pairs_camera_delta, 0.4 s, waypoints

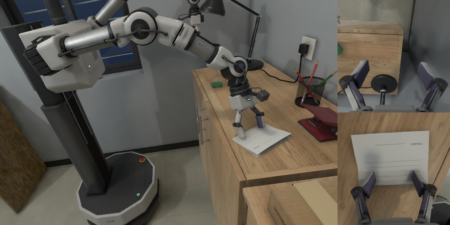R 282 61 651, 32 94 13, -89 35 -30, 76. L 166 -432 1138, 15 84 51, -4 -52 86, 96. Camera 1302, -16 -84 -51

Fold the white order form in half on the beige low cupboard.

R: position x=-6 y=-34 z=-20 rotation rx=+0.0 ry=-0.1 rz=+0.2 grip=+4 | L: position x=+0 y=+0 z=-1
